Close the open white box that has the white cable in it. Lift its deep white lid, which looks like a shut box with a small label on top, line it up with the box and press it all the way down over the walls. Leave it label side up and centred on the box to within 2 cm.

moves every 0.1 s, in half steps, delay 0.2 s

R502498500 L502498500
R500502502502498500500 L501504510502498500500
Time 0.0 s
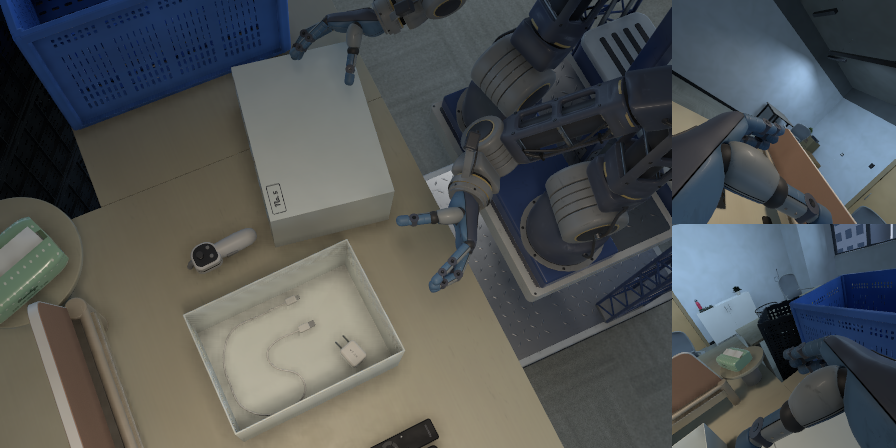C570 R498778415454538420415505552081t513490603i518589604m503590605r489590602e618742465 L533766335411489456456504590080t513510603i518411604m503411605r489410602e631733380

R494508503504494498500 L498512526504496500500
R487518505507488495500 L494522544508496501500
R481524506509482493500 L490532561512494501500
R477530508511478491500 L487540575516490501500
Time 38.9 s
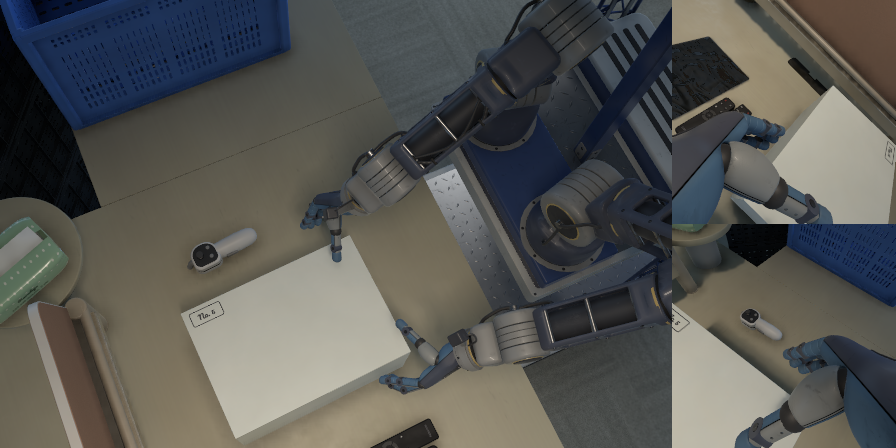C570 R498822357480577439449545573081t513489603i518589604m503590605r490590602e583736406 L527823309419537546522446581080t513511603i518412605m504410605r489410602e637748327

hold
hold
hold
hold
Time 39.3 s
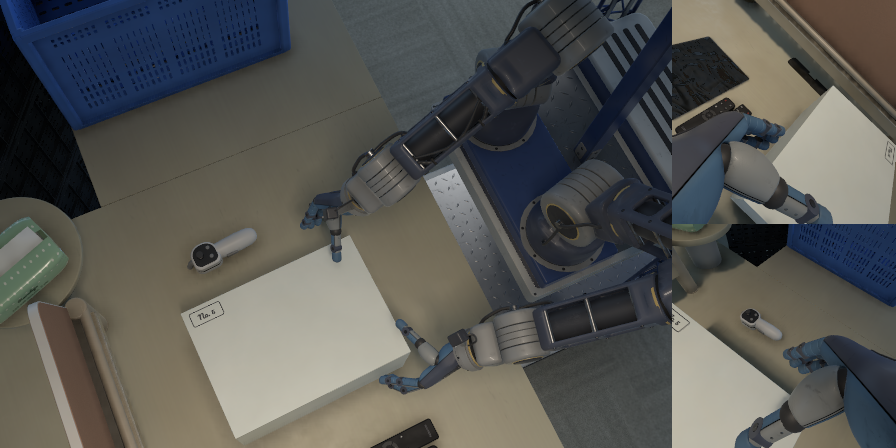C570 R498822357480577439449545573081t513489603i518589604m503590605r490590602e583736406 L527823309419537546522446581080t513511603i518412605m504410605r489410602e637748327

done
